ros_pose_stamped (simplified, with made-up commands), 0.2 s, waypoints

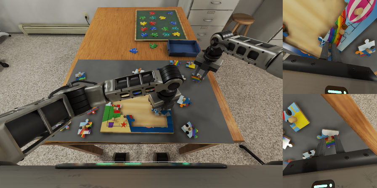R 540 -322 37, 0 -1 -100, -59 -81 1, 26. L 336 -87 45, 0 0 -100, 37 -93 0, 10. Base. Head 0 57. Camera 110 0 514, 54 0 -84, 0 -100 0
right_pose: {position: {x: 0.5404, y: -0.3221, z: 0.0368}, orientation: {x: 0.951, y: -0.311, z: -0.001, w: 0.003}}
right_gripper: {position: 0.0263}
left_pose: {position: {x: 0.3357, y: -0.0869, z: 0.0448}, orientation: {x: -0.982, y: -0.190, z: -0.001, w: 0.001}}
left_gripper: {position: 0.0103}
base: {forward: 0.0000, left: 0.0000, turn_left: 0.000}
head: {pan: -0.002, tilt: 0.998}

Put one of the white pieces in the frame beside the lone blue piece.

right_pose: {position: {x: 0.5404, y: -0.3221, z: 0.0328}, orientation: {x: 0.951, y: -0.310, z: -0.003, w: -0.003}}
left_pose: {position: {x: 0.3357, y: -0.0869, z: 0.0408}, orientation: {x: -0.982, y: -0.189, z: 0.001, w: 0.002}}
left_gripper: {position: 0.0003}
base: {forward: 0.0004, left: 0.0000, turn_left: 0.000}
